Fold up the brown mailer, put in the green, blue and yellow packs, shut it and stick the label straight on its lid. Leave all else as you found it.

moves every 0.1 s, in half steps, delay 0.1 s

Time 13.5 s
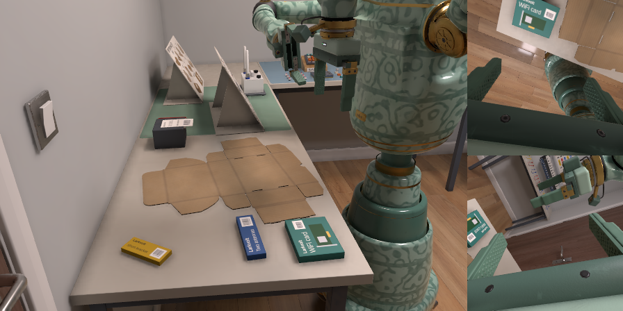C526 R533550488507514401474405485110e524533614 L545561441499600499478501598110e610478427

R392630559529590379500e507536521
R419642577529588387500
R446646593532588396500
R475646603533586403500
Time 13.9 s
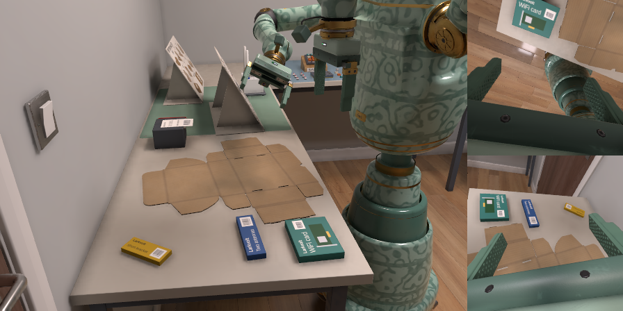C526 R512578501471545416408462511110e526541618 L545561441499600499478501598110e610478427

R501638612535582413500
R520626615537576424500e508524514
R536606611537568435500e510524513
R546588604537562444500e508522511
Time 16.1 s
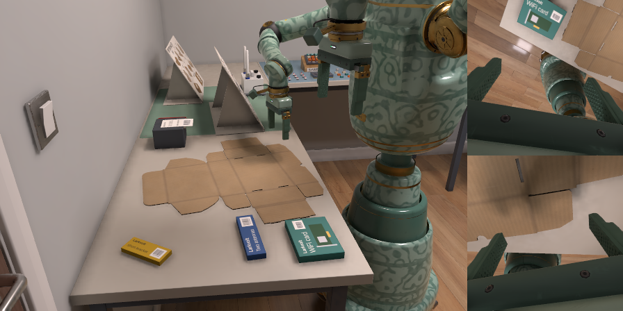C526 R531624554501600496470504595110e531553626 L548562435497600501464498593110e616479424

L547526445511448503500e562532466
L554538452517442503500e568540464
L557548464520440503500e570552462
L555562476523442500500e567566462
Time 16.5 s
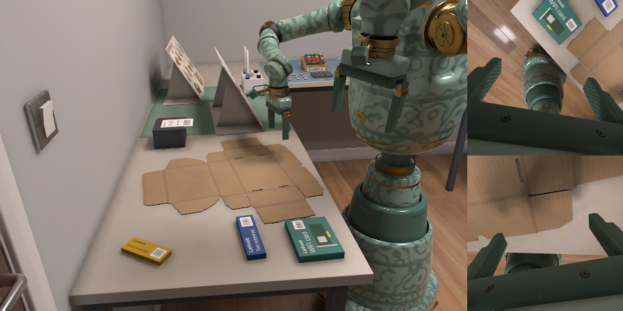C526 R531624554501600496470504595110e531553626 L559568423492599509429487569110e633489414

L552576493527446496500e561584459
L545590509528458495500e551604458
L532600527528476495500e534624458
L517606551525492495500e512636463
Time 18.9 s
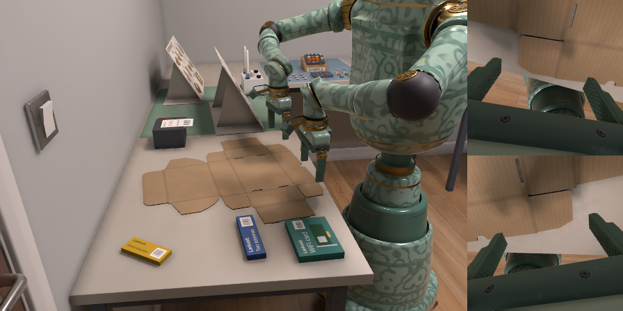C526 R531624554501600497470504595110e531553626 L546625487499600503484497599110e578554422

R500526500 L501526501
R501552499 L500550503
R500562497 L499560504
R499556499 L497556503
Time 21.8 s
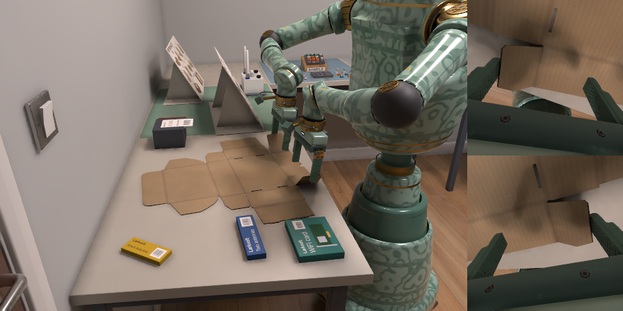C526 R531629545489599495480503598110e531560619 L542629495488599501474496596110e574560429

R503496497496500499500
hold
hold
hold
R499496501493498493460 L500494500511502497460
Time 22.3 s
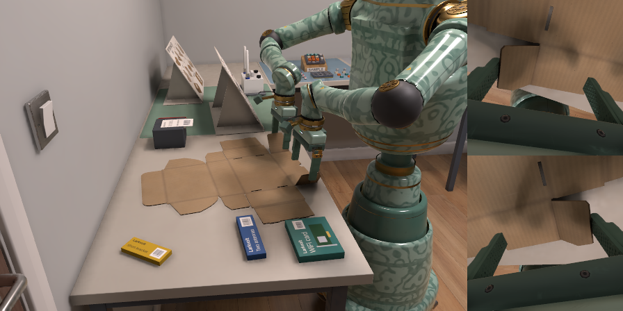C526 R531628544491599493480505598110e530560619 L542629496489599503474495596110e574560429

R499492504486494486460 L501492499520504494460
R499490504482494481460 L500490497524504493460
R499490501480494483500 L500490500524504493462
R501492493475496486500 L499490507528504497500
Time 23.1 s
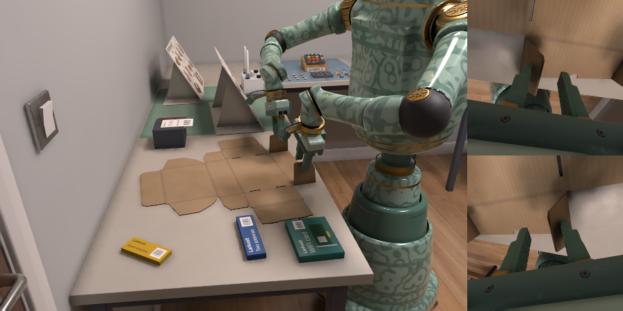C526 R531626541508594466477535591036e536563630 L541626499492594534478465591036e584563421

R510534459 L491534542
R509540469 L494540531
R507538479 L496538521
R506524489 L500524511
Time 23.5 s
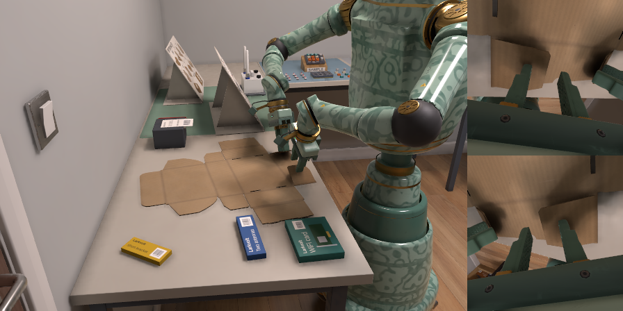C526 R533632532510591459478542588036e537569625 L539633508490590542479457588036e583570426

R501504499 L500502500
R497474517510500501500 L497468480497500500500
R491448537521500504500 L489434457494500497500
R490448547530500507500 L464428452493500499500
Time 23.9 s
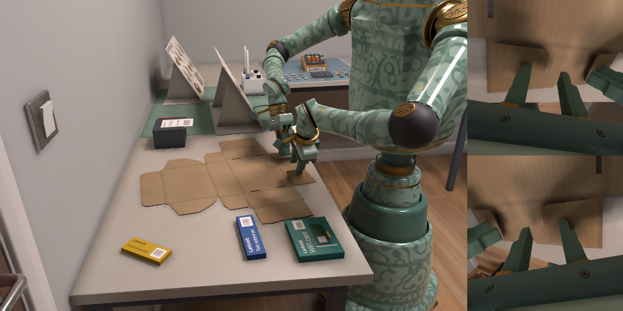C526 R533633532509592462478540589036e537569624 L538633508490591541479458588036e583570426

R493466549535500507500 L438448466493500499500
R495486549535500507500 L419484498
R495500547534500509500 L412514530
R501506535524502519500 L416536552
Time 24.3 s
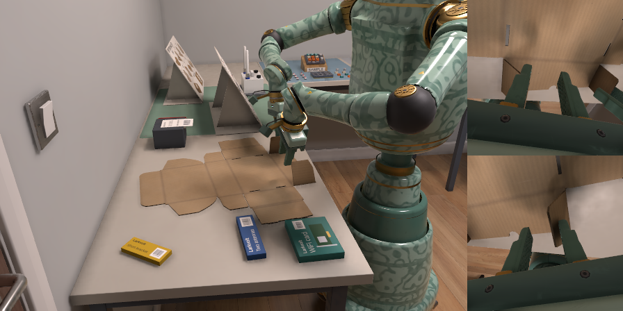C526 R532626542504599483476517596036e532560622 L527623501491593537478462590036e577562426

R506506520511502528500 L425544557
R508506511501500535500 L443552551
R510506507497500537500 L462556535
R510506504497500537500 L479550518
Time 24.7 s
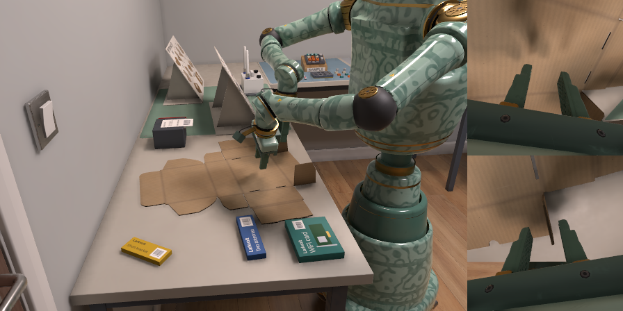C526 R532627547486599494476503597036e531559621 L511632512492593537478462590036e567567443

R508506503497500534500 L494536506
R506502503497500520500 L500522500
R501502501499500507500
hold
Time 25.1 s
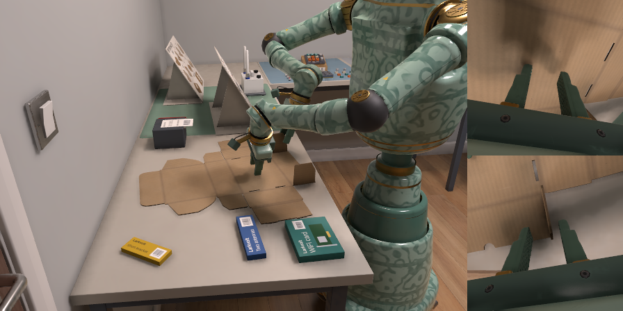C526 R534628548464593491476500597036e532563620 L508637514491593537478462590035e566570448

hold
R497498500
hold
R494500500500500500464
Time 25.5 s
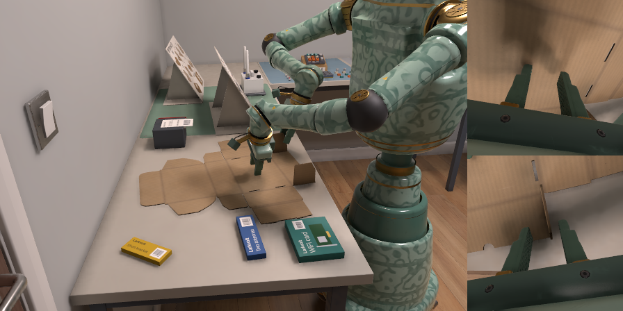C526 R534628548464593491476500597036e532563620 L508638514492593536478463590035e566570448

R489500500
R487500498
hold
R492500497
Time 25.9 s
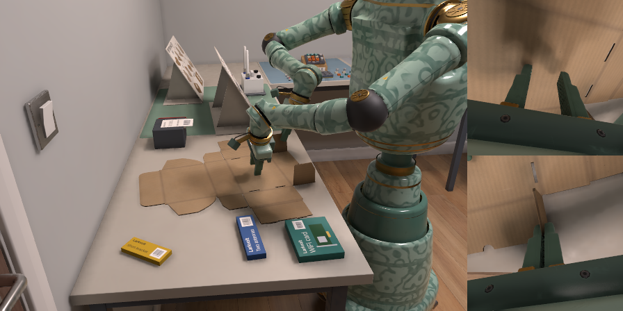C526 R533628548464593492476500597002e532563621 L508638514491593536478463590035e566570448

hold
hold
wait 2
R470488493e493484499
R448476487497500506500e489474497
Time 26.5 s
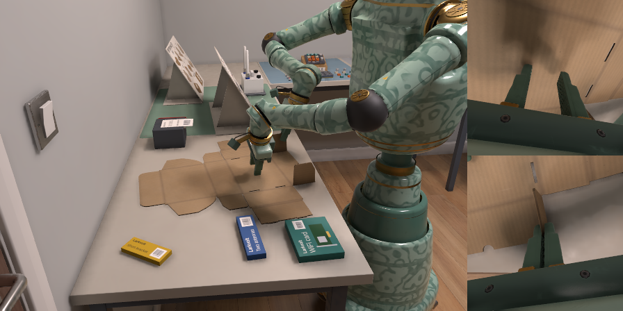C526 R533628548464593492476499597002e532563621 L508638514491593536478463590035e566570448

R431474481
R428480478
R425494478494504508500
R427506480496506507500
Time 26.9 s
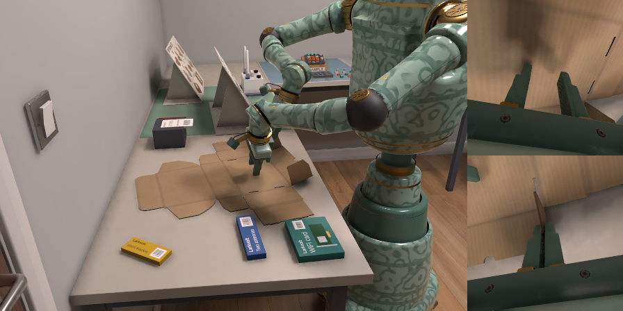C526 R524624546465593492474499597003e530558620 L507637513490593535478464591036e566570448

R441518485500506494500
R459526490504506479500
R469530494507506470500
R476532496509506469500
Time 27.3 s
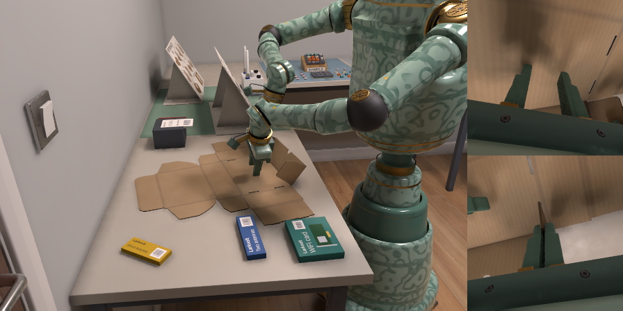C526 R513624543472596492474500597002e529556618 L507637513490593535478464591035e566570448

R480536497512504469500
R483540497512504469500
R487542498510504470500 L510516507
R492540500510504473500 L508508509
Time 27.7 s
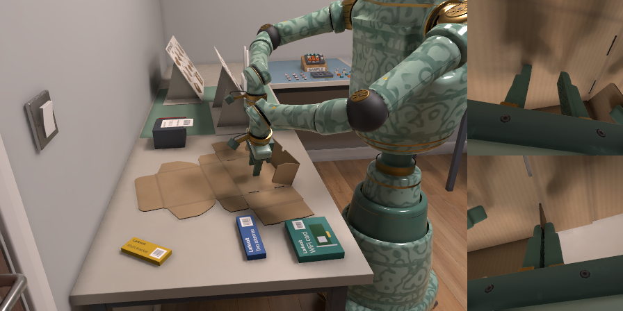C526 R509626542497600498475501597002e527555611 L507638513490593535478463591035e566570448

R496536501506502486500 L504482507
R503532503 L499460507
R507528504501502504500 L494462503
R507528504 L497484500
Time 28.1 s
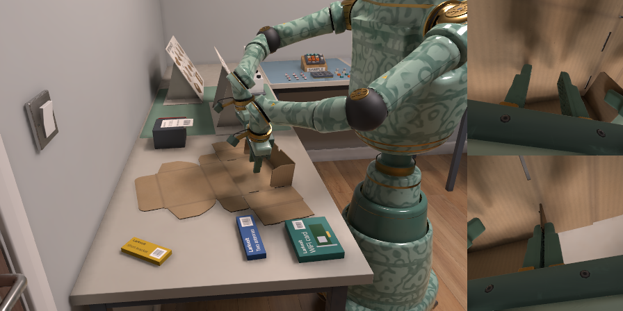C526 R507628541512599502475501597002e526555606 L507633514491593536478463590036e565568447

hold
hold
R507528504500500503540 L488494462490502499540
R501524504501500504540 L474488422482504496540
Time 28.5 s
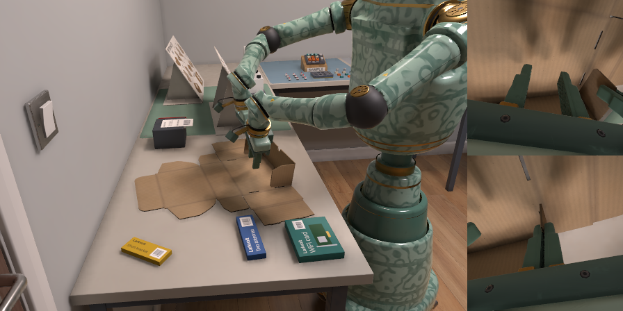C526 R507628541512599502476501597002e526555606 L507631514491593537478462590036e565567447

R475500503499498507540 L468484402477504494540
R435460497496496510540 L468484405476506496540
R411464498494494511540 L468488405476506496532
R404494499493494510537 L467494406476504496500
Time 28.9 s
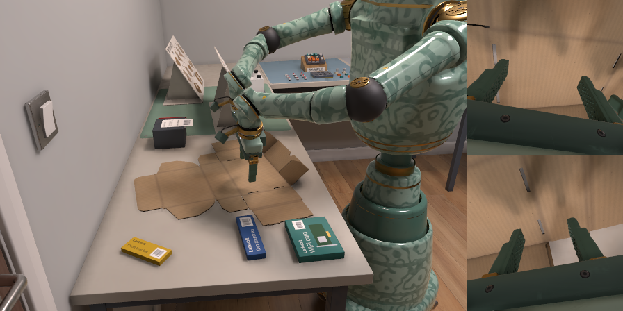C526 R500626542508600501474501597073e526554605 L501629496495597523480477595107e563561445

R397516501494494508500 L462502405476504496500
R401522502496494510500 L465508413477504497500
R439516501 L481506446484502498500
L494502480
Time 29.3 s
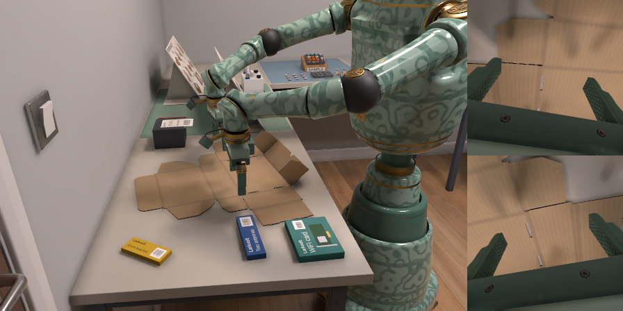C526 R478628542502600497470504595110e526557594 L493629475499600505483495598110e560558449

R499500501
hold
hold
hold
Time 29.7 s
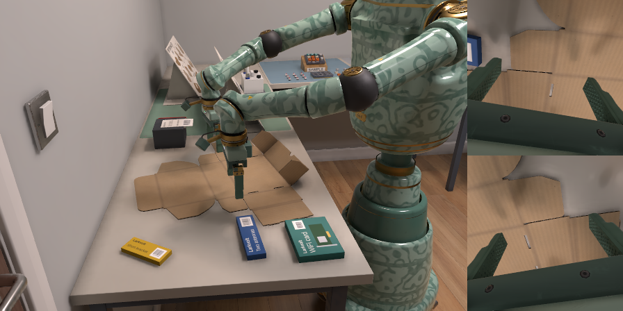C526 R477628542501600497470503595110e526557594 L493629474499600504483496598110e560558449

R493520487500496500500 L501520496500496500500
R483538477500492500500 L500540492500492500500
R482546473500492500500 L500548489500492500500
R486540477500492500500 L499542493500494500500
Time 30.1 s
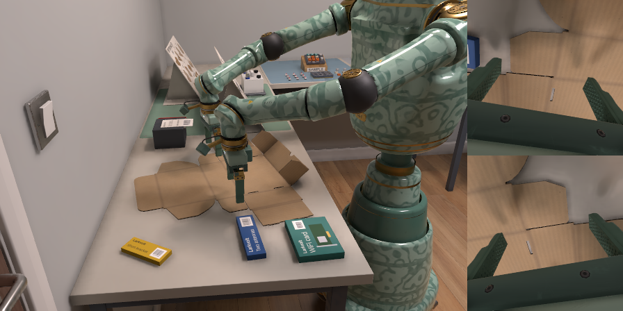C526 R474633539501600497466504594110e528560583 L492634473499600504479496598110e560561451

R493534487 L500532497
R500528494 L500524503
R503516492 L499512507
R506506486 L497508514
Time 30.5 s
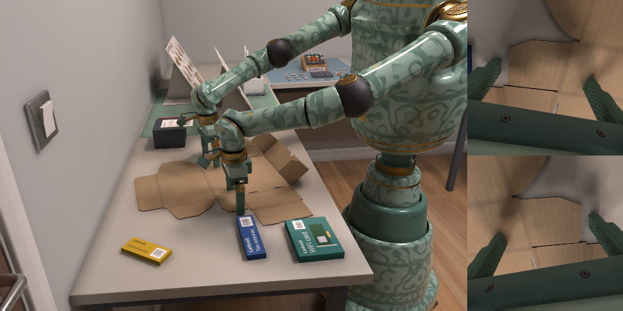C526 R473640536502600497464504593110e532561572 L492640472500600503477497597110e560563454

R506506480 L494508520
R506506480 L494508523
Re504502493 L496508516
R504506487500500500500e499504507 Le497498506
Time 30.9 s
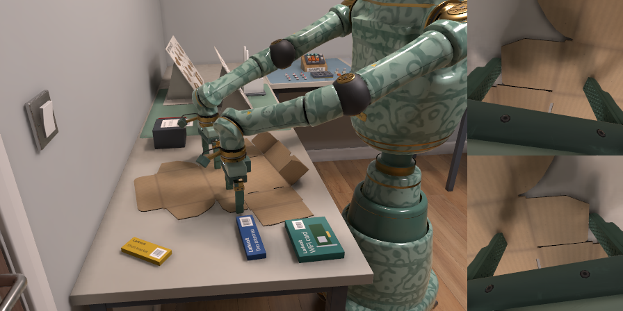C526 R474640534501600497464503593110e533561568 L492640474499600503477497597110e559563457

Re500504503
Re504502496
hold
hold
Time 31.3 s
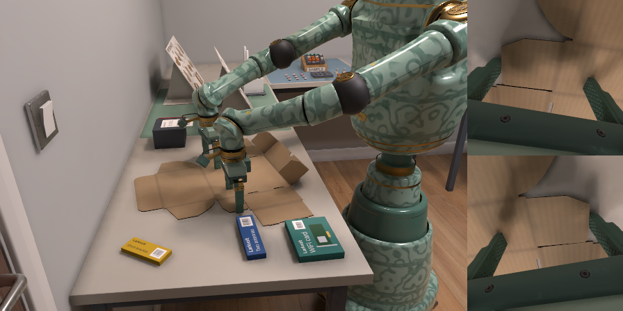C526 R474640534501600497464503593110e533561569 L492640474500600503477497597110e558562457

R504504490 L497504514
R503502489499500501500 L496502513503500503500
R500500489496500510500 L496500513500500511500
R503496489493500518500 L497496514497502520500
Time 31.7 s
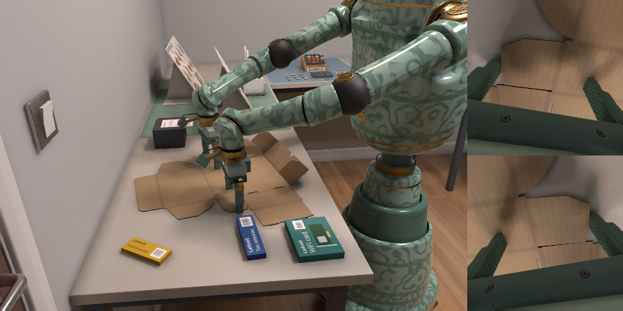C526 R474639534501600497464503593110e532561571 L492640474499600503477497597110e559562456

R507494490491498523500 L500492514496502524500
R507490487488498528500 L500488514494502528500
R509486486486498531500 L500484514493502532500
R509486483487504521500 L498484516498496524500
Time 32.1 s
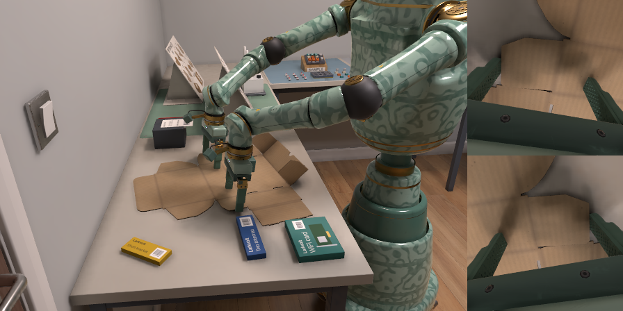C526 R473638534481598493464500593110e527561593 L491638474480598496477500597110e563561444

R504488482489512506500 L493486516506488511500
R500488480490516499500 L489488514510484504500
R500488480490514496500 L489488514510484501500
R503482477496508490500 L491482520510492493500
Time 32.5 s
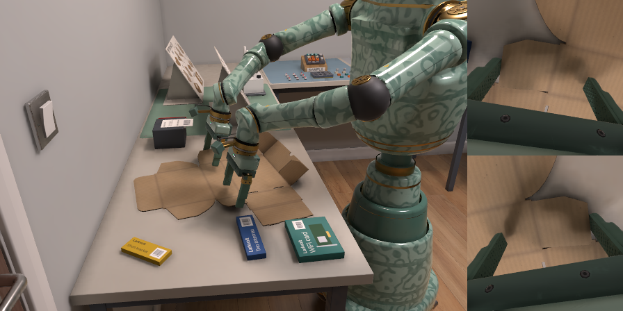C526 R472635533474596491472502596110e527560595 L490636474473596493469498595110e564561443

R507478473499502482500 L493476527510500485500
R512474469502496476500 L493472532513504482500
R513476468499494473500 L493472535514506480500
R511484475496496482500 L494484528513504487500
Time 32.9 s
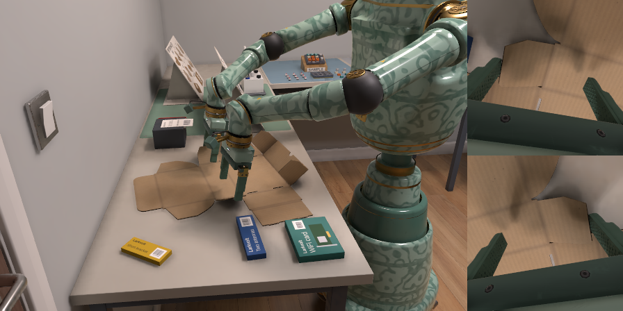C526 R473630529486599494474502597110e527557585 L489630477484599498467497594110e559558449

L498492513
hold
L501498501503500500500
hold
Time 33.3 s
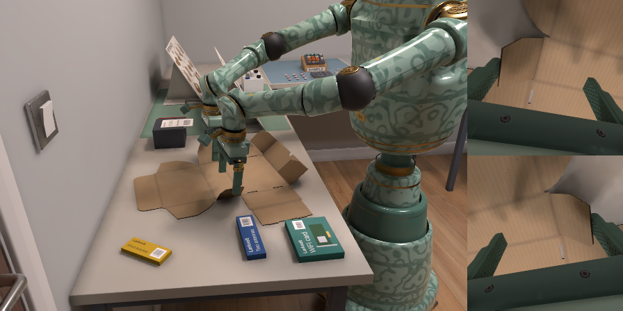C526 R474629527491599492473505596110e527557583 L488629480488599502468495594110e559558450

hold
L500498503
hold
R500498500496498499460 L501498501504502501460
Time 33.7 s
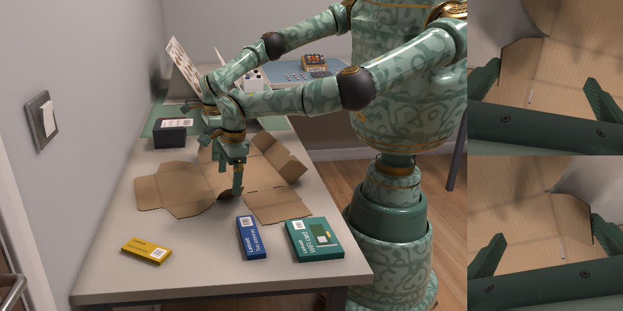C526 R474629527491599492473506596110e527557583 L488629480489599502468494594110e559558450

R500494503490496496460 L503494500511504503460
R501492507484494493460 L503492503518506504460
R501492507480494491462 L503492500521506504466
R503492503477494491500 L501492504524506504500
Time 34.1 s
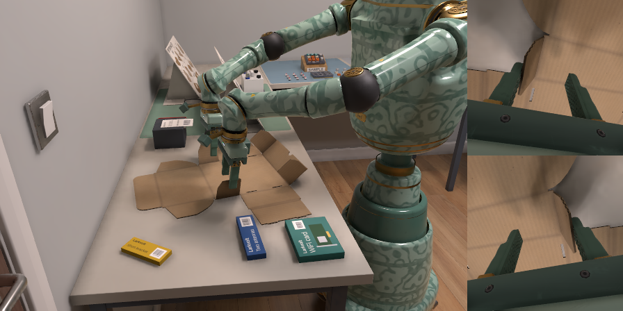C526 R474628528494599485471513595065e527558587 L488628480487599510470487595055e561558447

R507490490472496491500 L498490513527504507500
R510494473469496491500 L496492527530504510500
R513502459472498491500 L488500542530502510500e507516501
R517514452479498493500 L486514548523502506500
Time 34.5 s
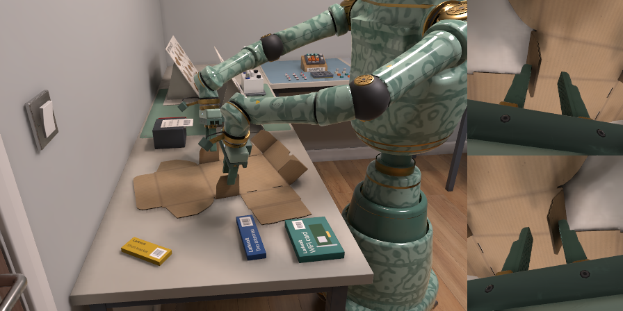C526 R475626526501594467469532590036e527560592 L488626483483594529475468591036e564561442

R514526455489498497500 L487528544511502503500
R513538465 L490538538
R509540475 L494540528
R506532483 L496532518
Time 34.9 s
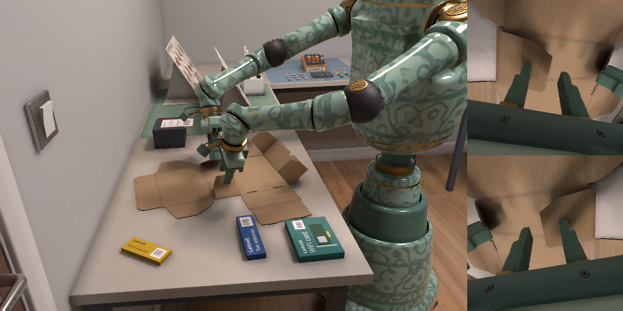C526 R478632516505590457469542585036e530565583 L485633493481590539477458588036e562566451

R503516492
R503490506501500499500 L503492494496498499500
R503454528504502496500e480478556 L507464476486498497500
R515430547507502493500 L512446458476498493500
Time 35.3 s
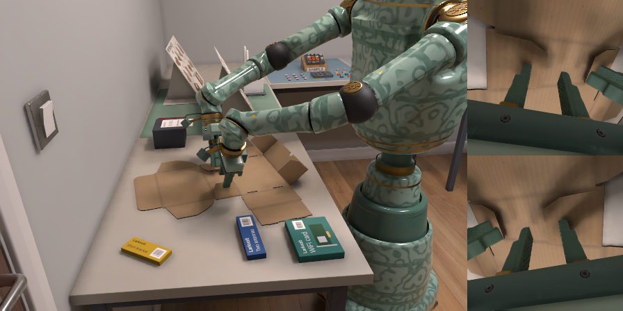C526 R479633516506591459470541586036e529564586 L485634493481591536476460589036e562564450

R549434550510500490500 L514452452469498491500
R573460529507500490500 L513472451465496490500
R588496495504500493500 L507492451465496490500
R589526465 L495508455469498488500
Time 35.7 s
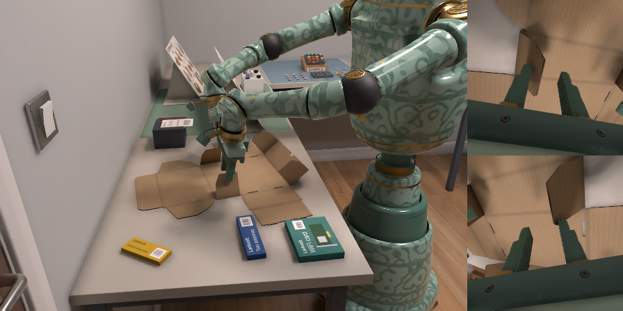C526 R487622524509593463472538588036e527560599 L487626484486597517473479594036e560558448

R587540448 L478522460475498489500
R574548450 L473522476483498491500
R555554462 L486512489
R536552476
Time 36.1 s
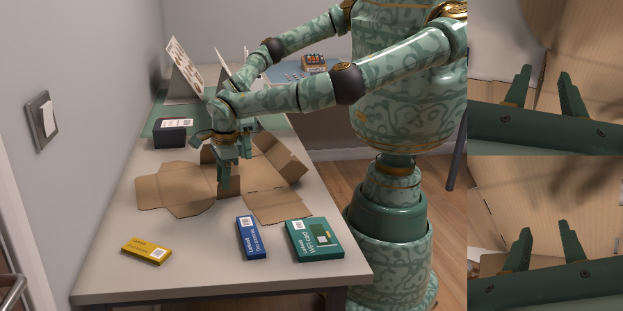C526 R504630515511593464473537589036e529565599 L484630477493600499470499596036e556557460

R517542489
R506528497
R504522501
hold
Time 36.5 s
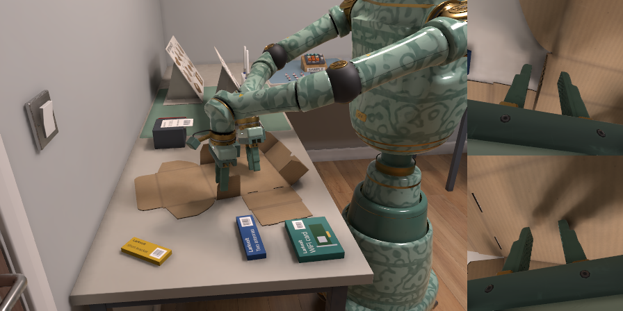C526 R508637512510593464473537589035e531569595 L484630476493600498470500596036e555557461

hold
L499500501
hold
R503520500
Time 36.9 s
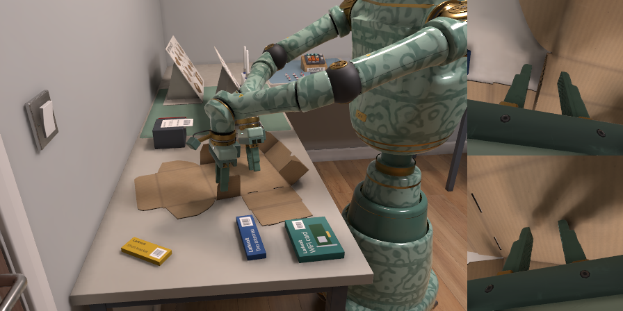C526 R508637512510593465473537589035e531569595 L484630476493600498470500596036e555557461

L497500500
hold
hold
hold
L497500497500502500464
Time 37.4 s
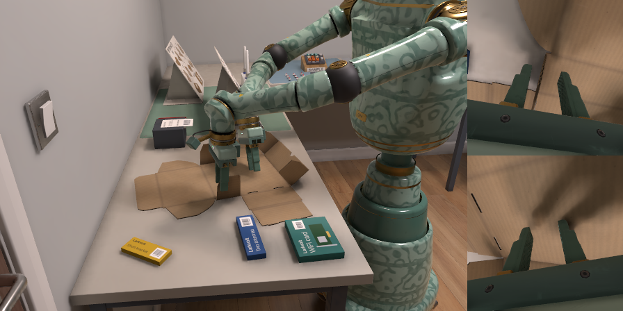C526 R508637512510593465473537589035e531569595 L483630476493600498470500596036e555557462

L499500496500504500500
hold
hold
hold
